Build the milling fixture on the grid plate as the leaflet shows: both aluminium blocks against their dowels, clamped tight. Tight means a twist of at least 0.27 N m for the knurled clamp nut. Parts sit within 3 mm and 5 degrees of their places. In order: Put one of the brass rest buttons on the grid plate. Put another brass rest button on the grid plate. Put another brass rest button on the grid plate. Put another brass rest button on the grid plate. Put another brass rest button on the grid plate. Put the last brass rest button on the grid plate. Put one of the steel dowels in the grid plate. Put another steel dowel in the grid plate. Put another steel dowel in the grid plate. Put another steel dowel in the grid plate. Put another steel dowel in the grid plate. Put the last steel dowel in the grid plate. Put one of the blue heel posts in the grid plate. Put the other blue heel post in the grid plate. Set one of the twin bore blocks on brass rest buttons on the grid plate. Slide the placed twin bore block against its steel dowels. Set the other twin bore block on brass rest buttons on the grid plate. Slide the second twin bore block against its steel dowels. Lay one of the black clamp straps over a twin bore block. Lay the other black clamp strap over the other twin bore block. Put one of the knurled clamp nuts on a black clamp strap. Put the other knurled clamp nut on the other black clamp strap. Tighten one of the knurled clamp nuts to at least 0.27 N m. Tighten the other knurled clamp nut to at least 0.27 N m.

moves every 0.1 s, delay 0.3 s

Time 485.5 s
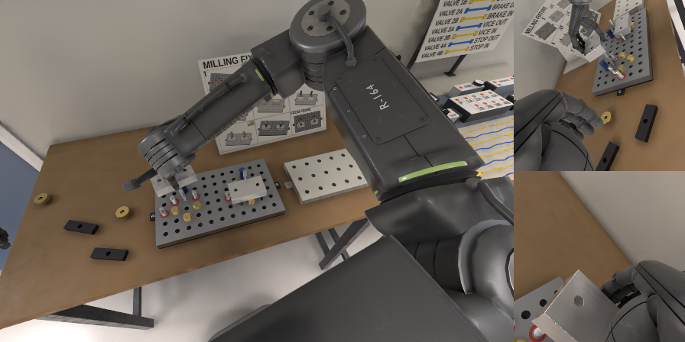C552 R449610328499600500449499586050t513509605i517571605m504571605r490571602l476571592e527533332 L383595277500600500438500421063t512498605i518423605m503422605r489422602l477422591e380548187

R504545492t499521497i500488499m500493499r500497500e476526494
R503531497t498516498i500491500m501494499r500498500e486522497
Rt498512499i500493500m501495500r500499500e494512499
Ri500494500l499500500
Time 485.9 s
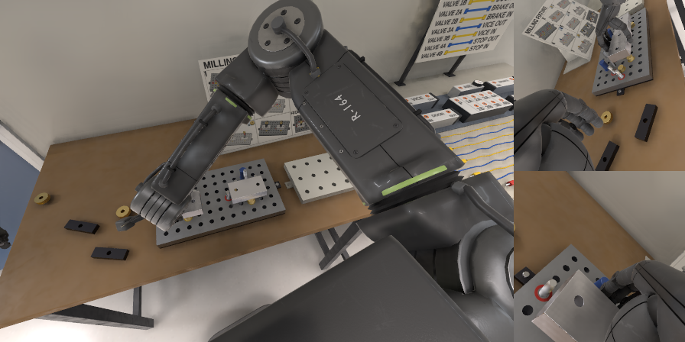C552 R453620317500600501469499595050t513508605i517571605m503571605r490571602l477571592e514533327 L383595277500600500438500421063t512498605i518423605m503422605r489422602l477422591e380548188

Rt500521497i500490499m500494499r500498500
Rt502533493i500484498m500490498r501496499
Rt503539489i500480497m500488497r501495499l501498500
R501499500
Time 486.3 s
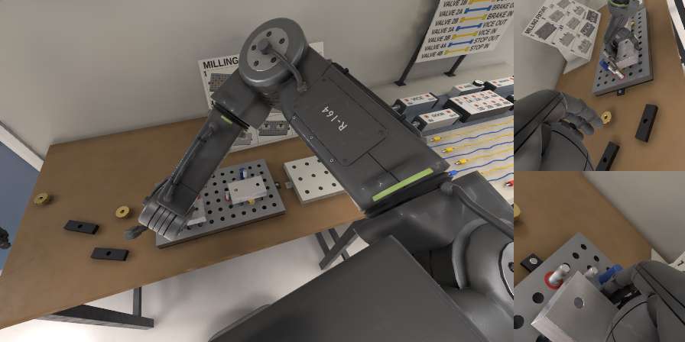C552 R453628316500600500471500596052t512507605i518571605m504571606r489572602l477571592e510538326 L383595277500600500438500421063t512498605i518423605m503422605r489422602l477422591e380548187

R500500500501501498500r500495500l500498500
R499501499502501497500t502535491i499481498m500489498
R498502499503501495500t501531493i499484498m500490498r500496500
R498503499503500495500t500523496i500487499m500492499r500497500
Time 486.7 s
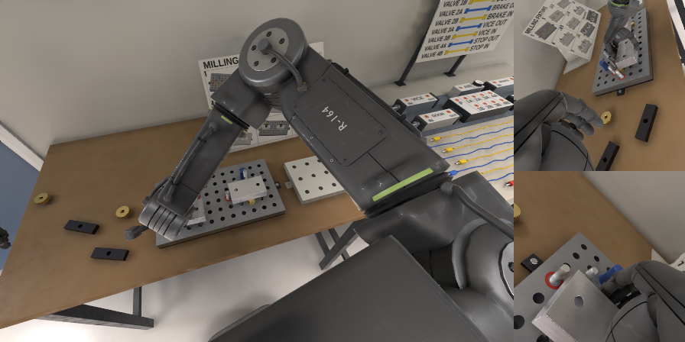C552 R453628316500600500471500596050t512508605i518571605m504571605r490571602l477571592e511539326 L383595277500600500438500421063t512498605i518423605m503422605r489422602l477422591e380548187

R499503499t500517498i500490499m500494499r500498500
R500503500t499514499i500492500m500495499
R501502500t499513499i500493500r500499500
Rt500518498i500492499r500498500
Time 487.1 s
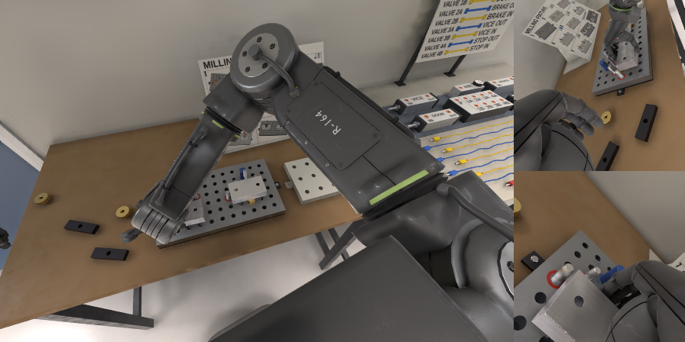C552 R453629316504600503471499596050t513508605i517571605m503571605r490571602l476570592e508539325 L383595277500600500438500421063t512498605i518423605m503422605r489422602l477422591e380548187

Rt501528495i500487499m500492499r500497500
Rt502539489i500480497m500489498r500495499l500498500
Rt502539489
R501500499t502535491i499482497
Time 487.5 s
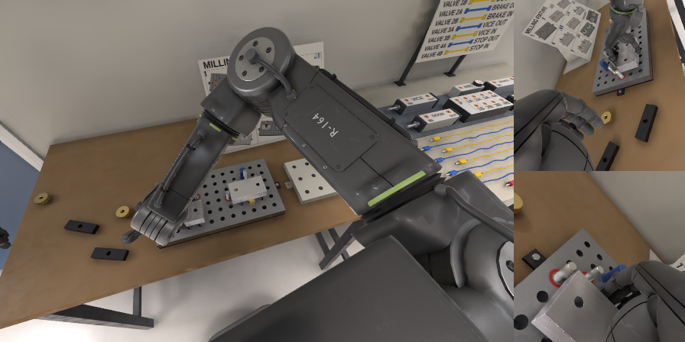C552 R452631316506600504471498596051t513507605i518571605m503571605r490571602l476570592e506540324 L384595277500600500438500421063t512498605i518423605m503422605r489422602l477422591e380548187

R501499499t500516498i500492499m500495499r500498500l500499500
Rt500499500i501500500m501500500r500500501l500501500
R502498499t500499500i500501500m500501500r500501500
R502498498t500499500i500502500m500502500r500502500
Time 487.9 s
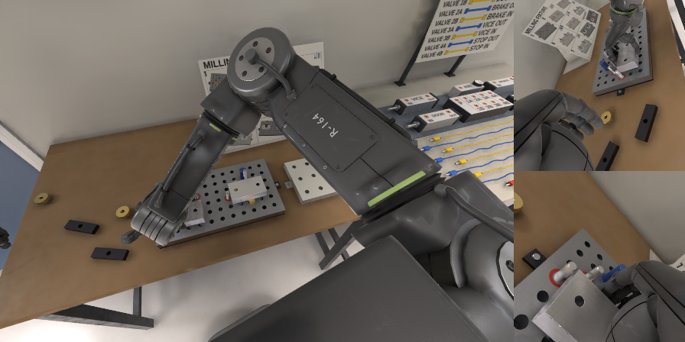C552 R452631316506600504471498596050t513508605i517571605m503571605r489571602l476569591e506540324 L383595277500600500438500421063t512498605i518423605m503422605r489422602l477422591e380548187

R502497497506500502500t500499500i500502500m500502500r500503500l500503500
R502494496514500505500t500497500i500504500m500504500r500504500l500505500e483495488
R501493494521492508500t500495500i500505500m500505500r500504500l500507499e472488478
R500492492524480510500t500497500i500503500m500503500e468479471
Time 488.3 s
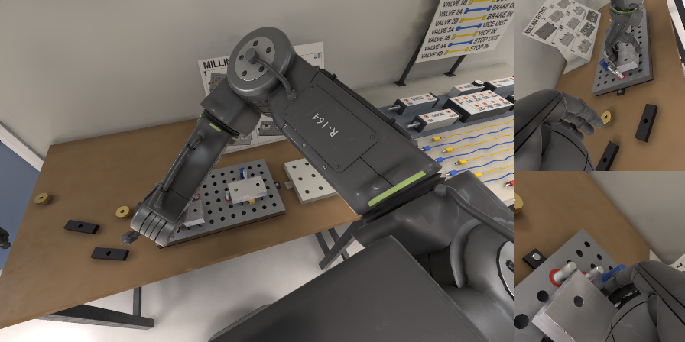C552 R452630316506600504471498596055t513505605i518573605m503573605r489573602l476571591e507540324 L383595277500600500438500421063t512498605i518423605m503422605r489422602l477422591e380548187

R498493491520469509500e482484482
R498496492512463506500i500499500e507495504
R498498493505461503500e529506523
R499500494501461501500e544512533
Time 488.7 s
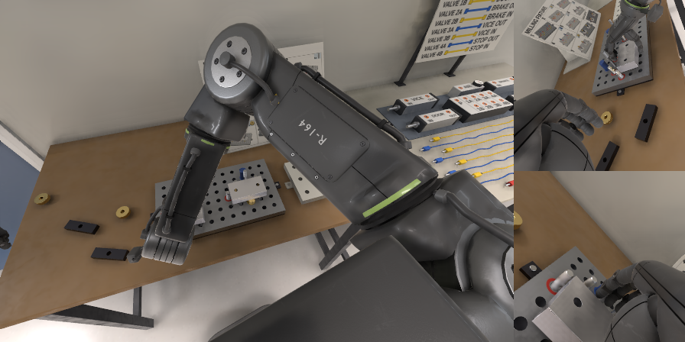C552 R452628315496597525462475589064t513501605i518578605m503577605r489577602l476578591e500537319 L383595277500600500438500421063t512498605i518423605m503422605r489422602l477422591e380548187

R499500494500461501500e553517535
R499499493500462500500e559519534
R499498496500470501500e551518526
R499498502500481501500e539514518
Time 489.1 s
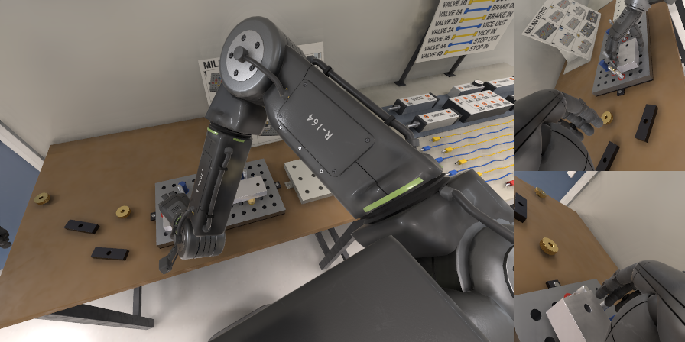C552 R450628313481594527430468563063t513501605i518577605m503577605r489577602l476579590e505536323 L384595277500600500438500421063t512498605i518423605m503422605r489422602l477422591e380548188

R499499507
R498500510e517508507
R498500511e513508505
R498499511t499501500e514510505
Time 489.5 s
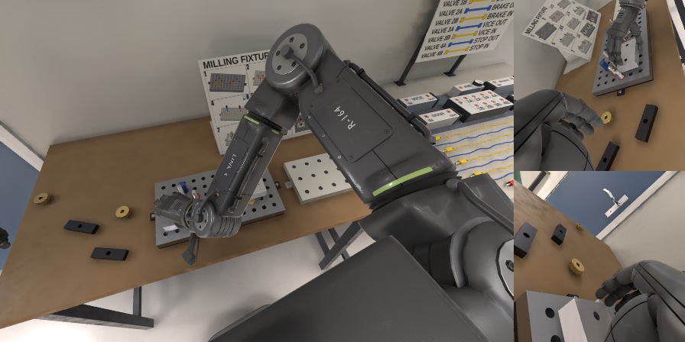C552 R449627311473594520414467538063t513501605i518577605m503577605r489577602l476579590e520541331 L383595277500600500438500421063t512498605i518423605m503422605r489422602l477422591e380548187

R498499511t498501500e512509504
R498499511t498502500e512508504
R499499509e508508502
R499500506t498502500e507508502
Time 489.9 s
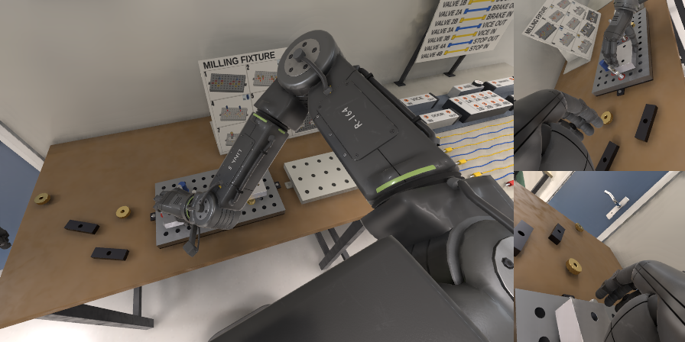C552 R448628315473594519413467537064t514500604i518577605m503577605r489577602l476579590e525544333 L383595277500600500438500421063t512498605i518423605m503422605r489422602l477422591e380548187

R500500504e507508502
R500499503e508510502
R500499503e508510502
R500500503t499502500e507509502
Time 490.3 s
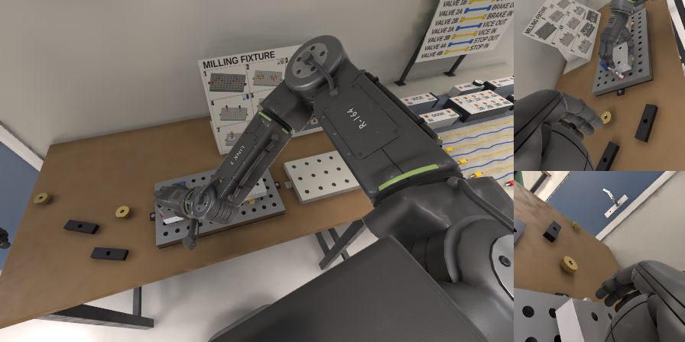C552 R447627317473594519413467538064t513501604i518577605m503577605r489577602l476579590e528546334 L383595277500600500438500421063t512498605i518423605m503422605r489422602l477422591e380548187

R500499503e505506501
Re504504501
hold
hold
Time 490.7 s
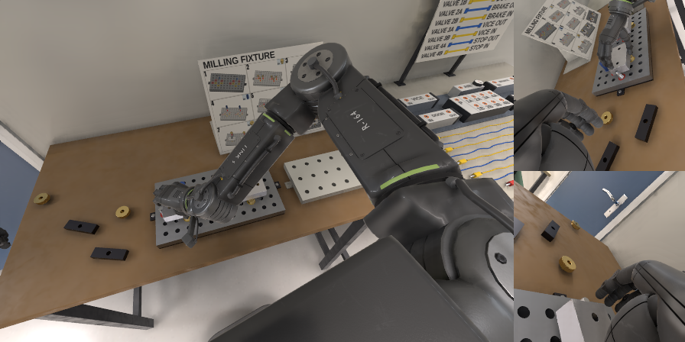C552 R447627319473594519413467538063t512501604i518577605m503577605r489577602l476579590e531549335 L383595277500600500438500421063t512498605i518423605m503422605r489422602l477422591e380548187

hold
R502498498
R502495496e504502501 L502500500t500498500i500503500m500503500r500502500l500503501
R503483496 L506505502500497500500t500492500i500508500m500508500r500508500l500509501
R506470499 L510511505500495500500t500498500i500501500m500502500r500506500l500504501
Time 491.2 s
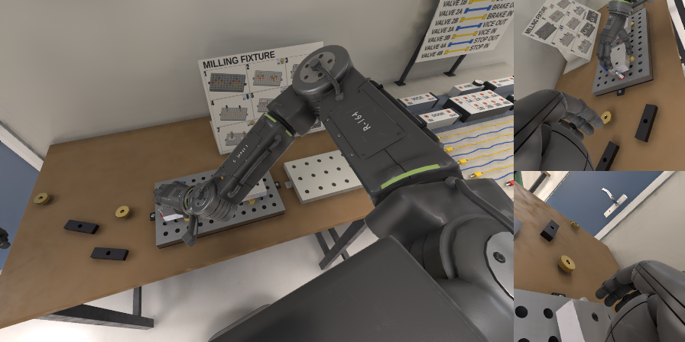C552 R447627319473594519413467538063t512501604i518577605m503577605r489577602l476579590e532550335 L383595277500600500438500421063t512498605i518423605m503422605r489422602l477422591e380548187

R521462507499497498500t501499500 L514516508500492500500t501490500i500505500m500502500r500506500l500503500
R538461515498494495500e553463502 L517520509500491500500t500499500i500502500m500502500r500502500
R556467523497491493500e574466498 L520524511500488500500t500496500i500505500m500505500r500505500l500504500
R568473528497490493500e589477491 L524527514501487500500t500497500i500505500m500505500
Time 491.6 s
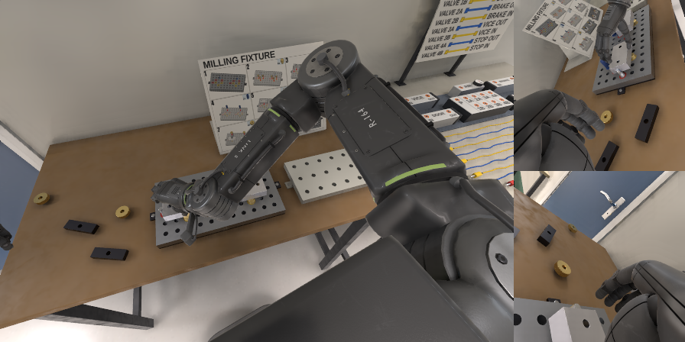C552 R448621318473594519413467537062t512503604i518577605m503577605r489577602l476579590e534548335 L385597278500600500441500419054t512494605i518427605m503427605r489429602l477428592e380548187

R574478530497489493500e594484482 L526530515501485500500t500498500i500501500m500501500
R575481530497489493500e590485474 L526531516501485501500t501484498i500508499m500504499
R570483528497489493500e574481470 L524531514500486500500t500499500i500501500m500503500e495503519
R564484526497490493500e558474468 L522529513501487500500t500492499i500506500m500505500e495505520
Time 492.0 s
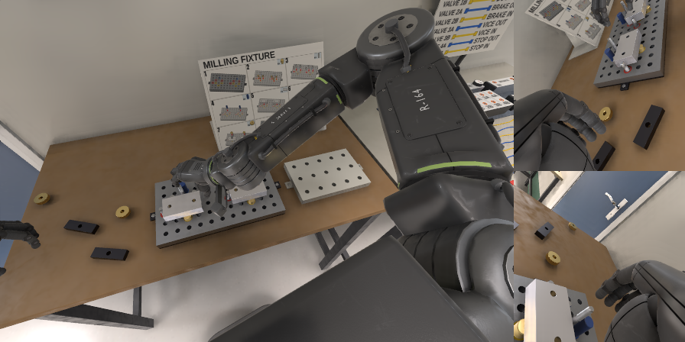C552 R465611325478596515408475530063t513502604i518577605m503577605r489577602l476579590e554538335 L391605282500600499452500412044t513489605i518433605m503432605r489434602l477432592e379548189

R559485525497492494500e550481468 L521527512501487500500t499506500i500498500m500500501
R555485524497493495500e549496468 L519525512501488500500t500505500i500498500m500499500
R553485523497493495500e549516469 L518524511501489500500
R557485524497491494500e549535468 L519525511501489500500
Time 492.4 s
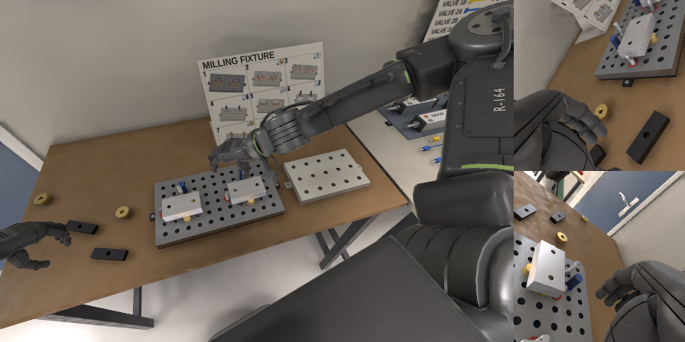C552 R487607334485598510403483519063t513502604i518577605m503577605r489577602l476579590e580533327 L397615287500600499466499406032t513481604i518437605m503436605r489434602l477432592e377549195

R564485525496490493500e547543466 L520528512500487500500
R570484527496489493500e539542468 L519528511501488500500
R573483528496489493500e530530471 L515527509501489500500
R568484526497490493500 L510525506501492500500
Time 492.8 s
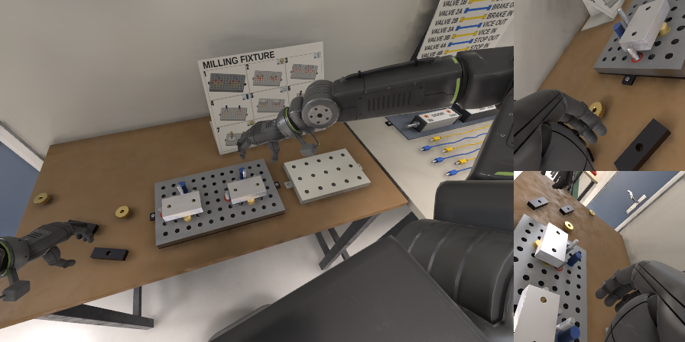C552 R504602343490599506401489512063t513502604i518577605m503577605r489577602l476579590e596535316 L403624290500600500479500402040t513487604i518435605m503434605r489434602l477432592e376550202

R558486522497491494500 L506523503501494500500
R541490515498493495500 L504518501500496500500
R524494508
hold
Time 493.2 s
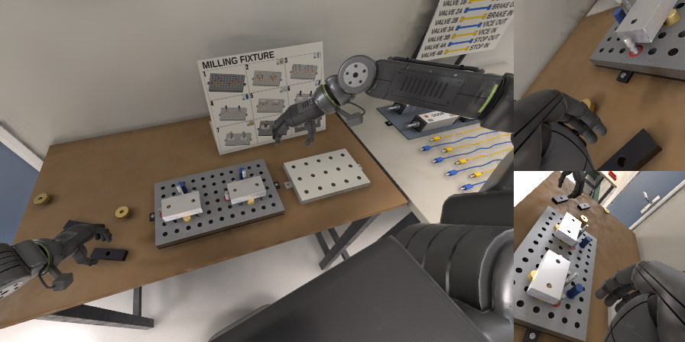C552 R526597351496600502400496501063t513502604i518577605m503577605r489577602l476579590e607547306 L408633293500600500491500400040t513487604i518435605m503434605r489434602l477432592e375554210

hold
hold
hold
R500500499
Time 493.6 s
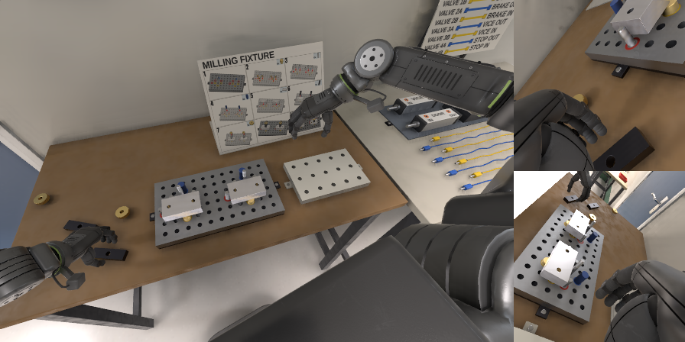C552 R535595354499600500400499496063t513502604i518577605m503577605r489577602l476579590e609548304 L408636294500600500493500400040t513487604i518435605m503434605r489434602l477432592e376557212

hold
R499500499
R499500499
R499500498
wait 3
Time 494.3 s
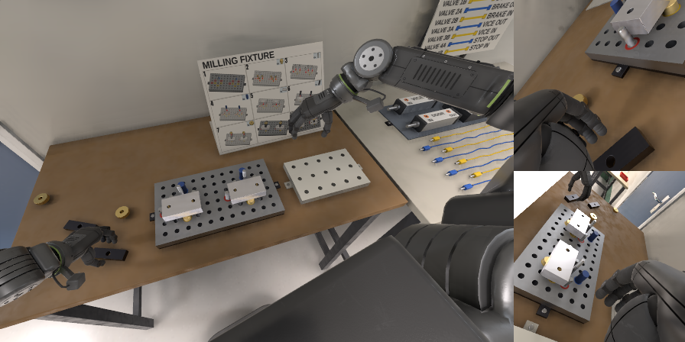C552 R534595355500600500400500496063t513502604i518577605m503577605r489577602l476579590e609548304 L408636294500600500493500400040t513487604i518435605m503434605r489434602l477432592e376557212

L499505499
L498511498501499500500
L498514498
L499512499t500497500i500503500m500503500r500503500l500501500
L500508499t500496500i500502500m500501500r500504500l500504500
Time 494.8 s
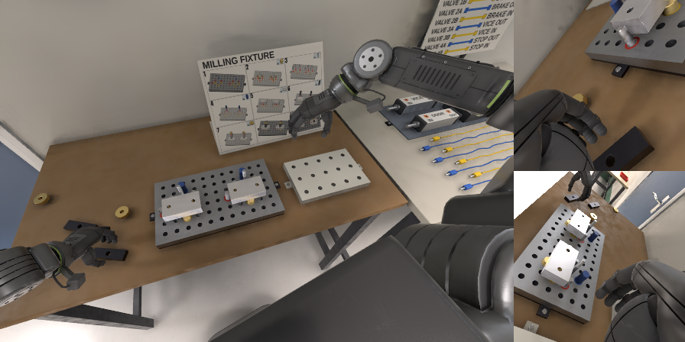C552 R534595354500600500400500496063t513502604i518577605m503577605r489577602l476579590e609548304 L408637294500600500493500400040t513487604i518435605m503434605r489434602l477432592e376557212

Lt500490499i500505500m500503500r500506500l500506500
L500502499t500496500m500504500l500502500
Lt500497500i500505500m500510500r500506500l500504500
Lt500498501i500505500m500505500r500506500
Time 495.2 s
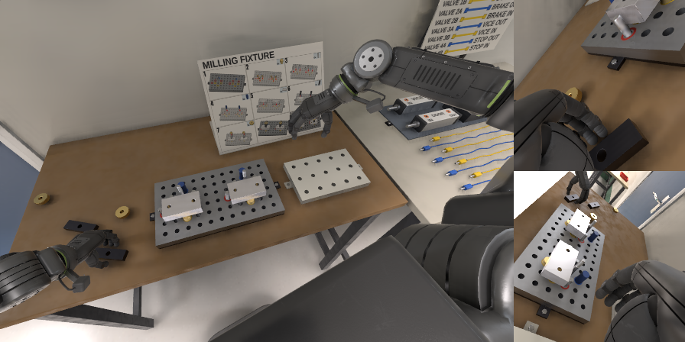C552 R534595354500600500400500496063t513502604i518577605m503577605r489577602l476579590e609548304 L408641294500600500494500400035t513484604i518437605m503436605r489437602l477435592e376559213

Li500505500m500505500l500503500
Lt500496500i500504500m500501500l500505500
Lt500494498m500502499l500507500
Lt501485495i500506498m500504498r500503499
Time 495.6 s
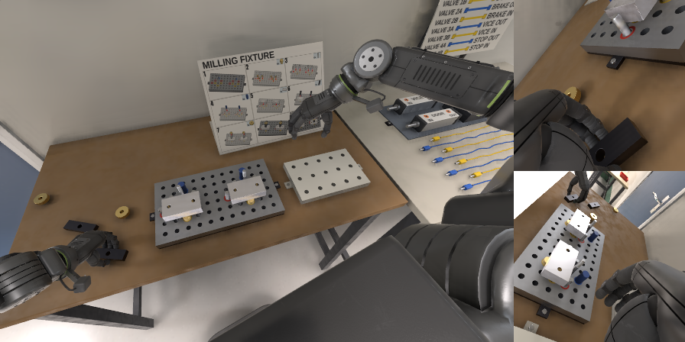C552 R534595354500600500400500496063t513502604i518577605m503577605r489577602l476579590e609548304 L408641294500600500494500400024t513479605i518443605m503443605r489444603l477440592e376560213

Lt502477492i499511496m500506498r501504499
hold
L500499499t502478492i500513496m500507498r501504499l500502500
L500495499t501478492
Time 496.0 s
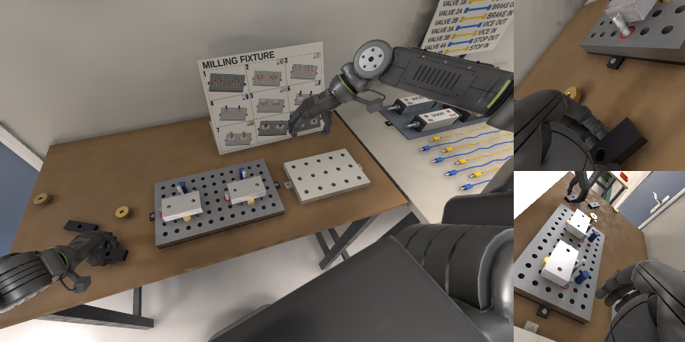C552 R534595354500600500400500496063t513502604i518577605m503577605r489577602l476579590e609548304 L408641294500600500494500400021t513477604i518444605m503444605r489445602l477446592e376560213

L500488499
L500476499
L502463500500501500500
L511449505500507500500
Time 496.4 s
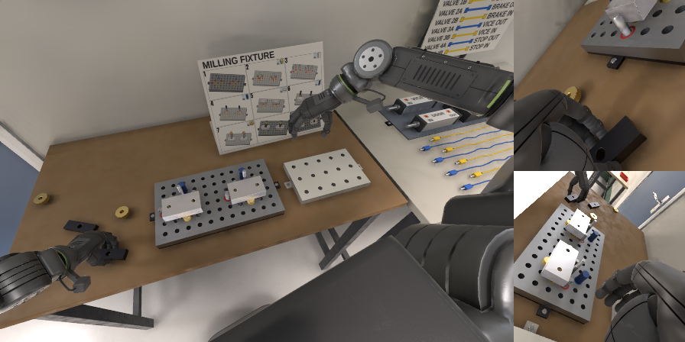C552 R534595354500600500400500496063t513502604i518577605m503577605r489577602l476579590e609548304 L408641294500600500494500400020t514477604i518444605m503445605r490445602l477448592e376559213

L522442511500513500500
Re499500501 L540449522500521500500e500474529
L555462531500525500500e503476550
L565476537500528500500
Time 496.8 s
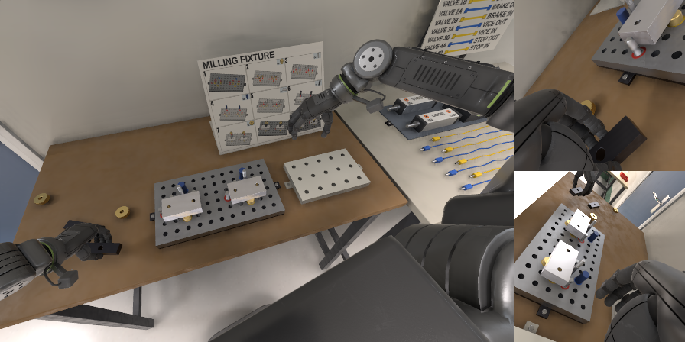C552 R534595354500600500400500496063t513502604i518577605m503577605r489577602l476579590e609548304 L409629295500600501491501400020t514477604i518444605m503445605r490445602l477448592e376555210

L570484540500529500500
L572487540500530500500
L573489540500530500500e529487576
L573489540500530500500e537489575
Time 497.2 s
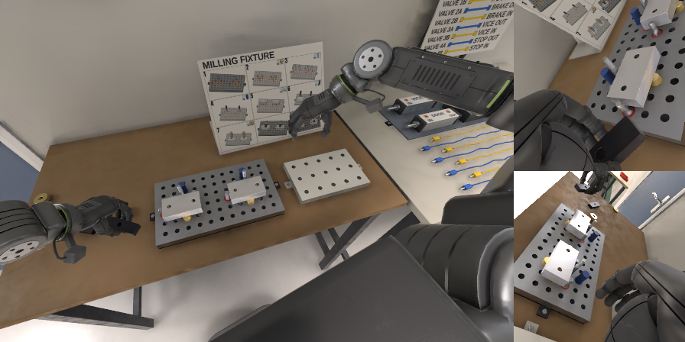C552 R534595354500600500400500496063t513502604i518577605m503577605r489577602l476579590e609548304 L426618305500600500464500407020t514477604i518444605m503445605r490445602l477448592e376548223

L574489541501529499500e542496571
R500499499 L573489542501529499500e546505566
L573489541501529499500e550513561
L573489541501529499500e555521557
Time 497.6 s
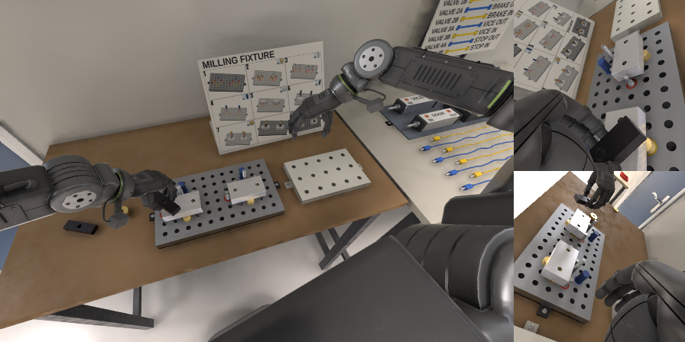C552 R534595354500600500400500496063t513502604i518577605m503577605r489577602l476579590e609548304 L449614318499600499436499423020t514477604i518444605m503445605r490445602l477448592e384543247

L573490540501529499500t499479492i499513496m501507497r500504499e562524554
L570493539501528499500
L564499535501526499500
L547510524501520499500
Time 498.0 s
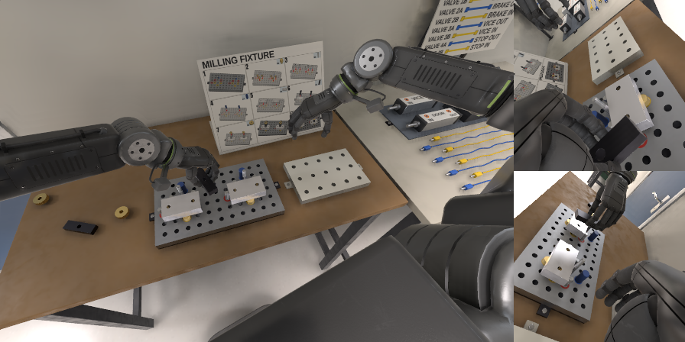C552 R534595354500600500400500496063t513502604i518577605m503577605r489577602l476579590e608548304 L472611331499600499415499448020t514477604i518444605m503445605r490445602l477448592e400546267

L528519513501513499500
L511518504
hold
L500504499
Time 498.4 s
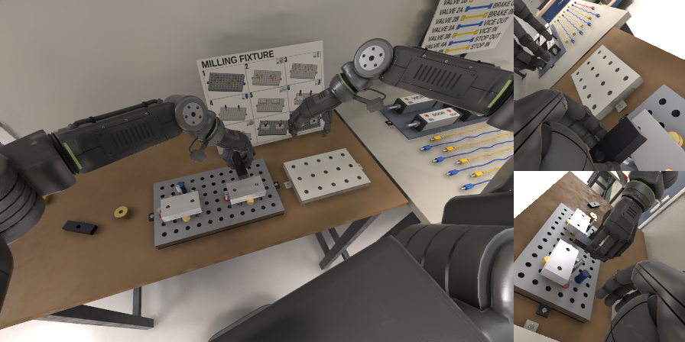C552 R534595354500600500400500496063t513502604i518577605m503577605r489577602l476579590e608548304 L490611342499600499404499473020t513477604i518445605m503445605r490445603l477448592e420554281

hold
hold
hold
hold
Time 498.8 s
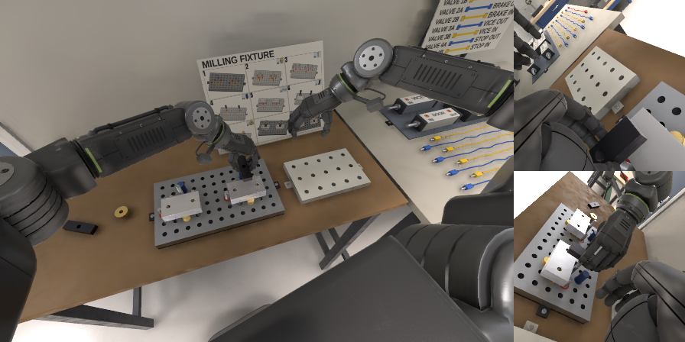C552 R534595354500600500400500496063t513502604i518577605m503577605r489577602l476579590e608548304 L492616343500600500403500476020t513477604i518445605m503445605r490445603l477448592e424559282

L498499498
L498500498500499500500
L498503498
L499504498
L500505499
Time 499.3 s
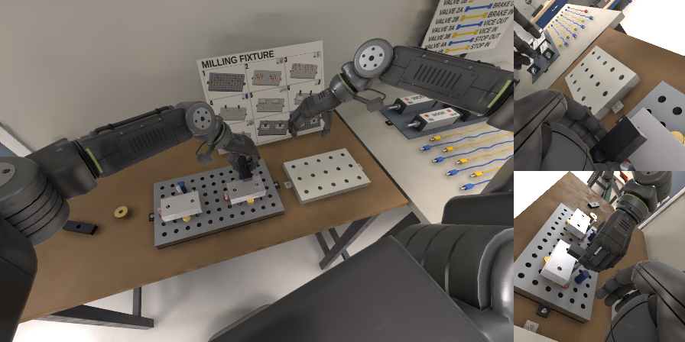C552 R534595354500600500400500496063t513502604i518577605m503577605r489577602l476579590e608548304 L492616343500600500403500476020t513477604i518445605m503445605r490445603l477448592e424559282

L500505499
L500506498
L500506498
L499506498
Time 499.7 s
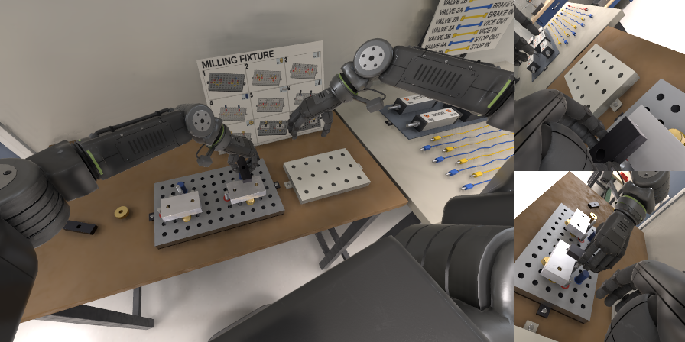C552 R534595354500600500400500496063t513502604i518577605m503577605r489577602l476579590e608548304 L492617343500600500403500476020t513477604i518445605m503445605r490445603l477448592e424560282

L499505499e503503500
L499505499e503503500
L500506498e503503500
L500506498e503504500
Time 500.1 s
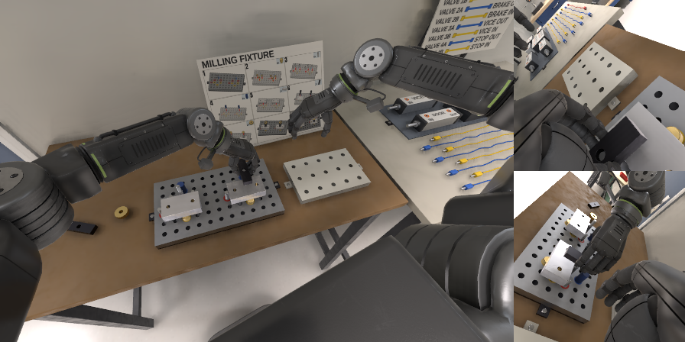C552 R534595354500600500400500496063t513502604i518577605m503577605r489577602l476579590e608548304 L492620343500600500403500476020t513477604i518445605m503445605r490445603l477448592e425561282

L500506498e503504500
L499506498e503502501
L499506498e503505500
L499505499e503504500
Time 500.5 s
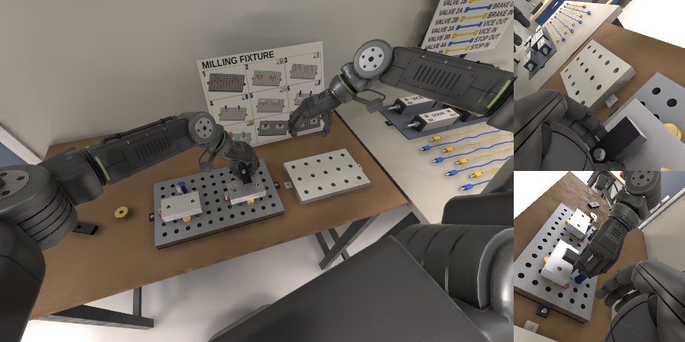C552 R534595354500600500400500496063t513502604i518577605m503577605r489577602l476579590e608548304 L492622343500600500403500476020t513477604i518445605m503445605r490445602l477448592e425563282

L500504499e503503500
Le503501501
hold
hold
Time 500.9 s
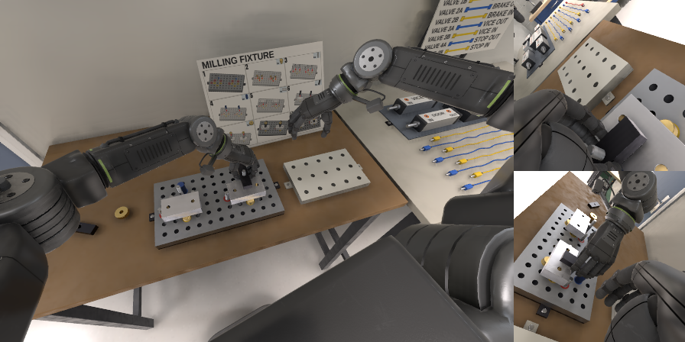C552 R534595354500600500400500496063t513502604i518577605m503577605r489577602l476579590e608548304 L492625343500600500403500476020t513477604i518445605m503445605r490445602l477448592e426564282

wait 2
Lt499483495i499509497m500505499
Lt500494499i500503499m500502500r500501500
Lt500501500i500499500m500499500r500499500l500499500
L499496498t500501500i500499500r500498500l500498500
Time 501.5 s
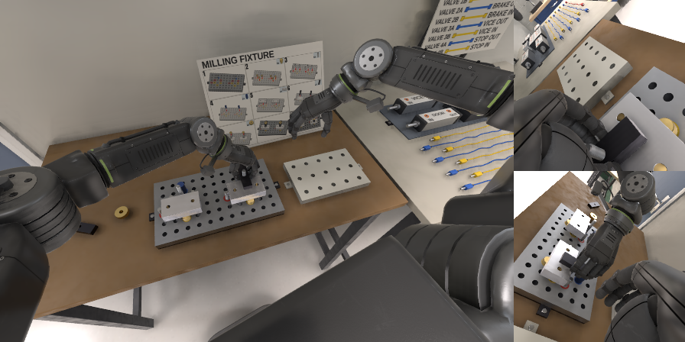C552 R534595354500600500400500496063t513502604i518577605m503577605r489577602l476579590e608548304 L492625344500600500403500476020t513477604i518445605m503445605r490446602l477448592e426564282

L499483498t500501500i500498500m500498500r500498500l500497500
L495468497500499500500t500502500i500498500m500497500r500497500l500497500
L480458492500491500500t500505500i500495500m500495500r500493500l500493500
L460457486500482500500t499504500m500495500l500491500
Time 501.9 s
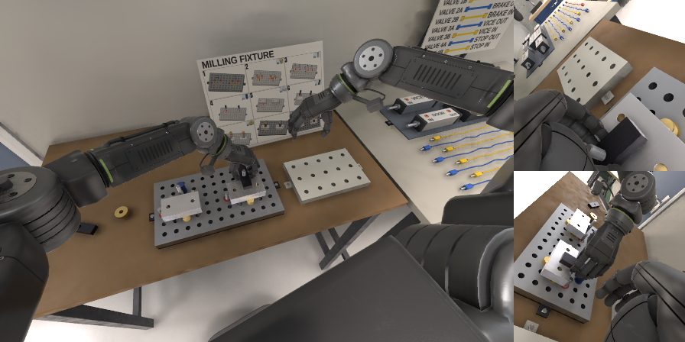C552 R534595354500600500400500496063t513502604i518577605m503577605r489577602l476579590e608548304 L492625343500600500403500476024t513480604i518443605m503444605r489444603l477447592e426564282

L439466479500474500500l500491500e438461469
L425478475500470499500e435463459
L418487472500468499500l500498499e439466453
L416491471499468499500e443471446
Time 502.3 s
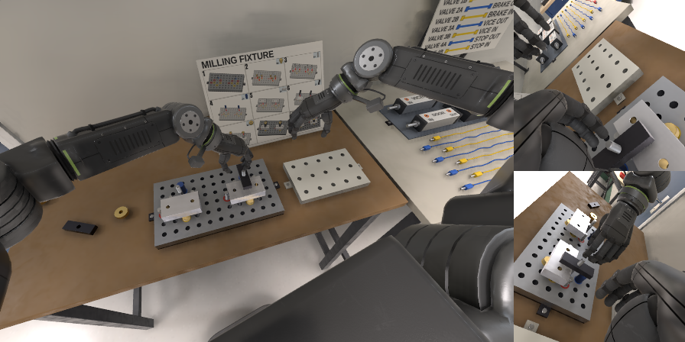C552 R534595354500600500400500496063t513502604i518577605m503577605r489577602l476579590e608548304 L487614342499600500405499468032t513483604i518439605m503439605r489438603l477440592e418556280

L416492471499468500500e451475445
L416492471499468500500e456478441
L416493471499467500500
L415493471500467500500
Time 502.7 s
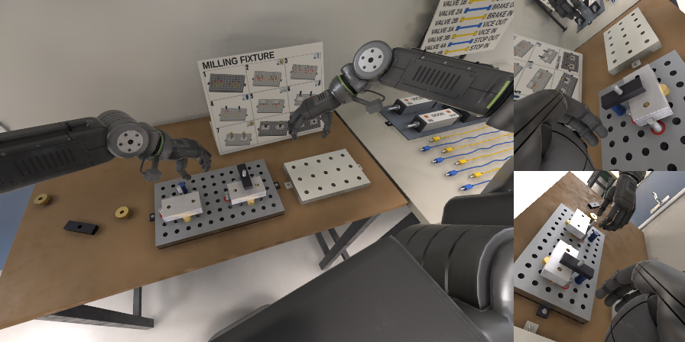C552 R534595354500600500400500496063t513502604i518577605m503577605r489577602l476579590e609548304 L460608333500600501424500435034t513484604i518438605m503437605r489437603l477435591e398545266

L415493471499467500500
L415493472499468500500e477499442
L416493472499468500500e482499444
L419494473500469500500e486502447
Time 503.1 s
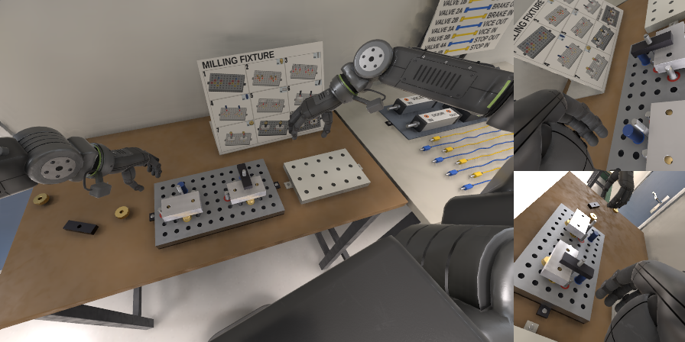C552 R534595354500600500400500496063t513502604i518577605m503577605r489577602l476579590e609548304 L433606325500600501452501412034t513484604i518438605m503437605r489437603l477435591e385539247

L428494476500472501500e491501457
L441496480500477501500
L461497486499485501500
hold
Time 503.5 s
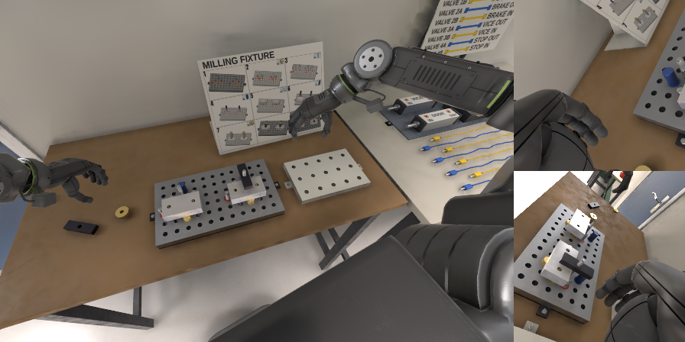C552 R534595354500600500400500496063t513502604i518577605m503577605r489577602l476579590e609548304 L407604316501600501485501401034t513484604i518438605m503437605r489437603l477435591e378539228

hold
hold
hold
B500501500
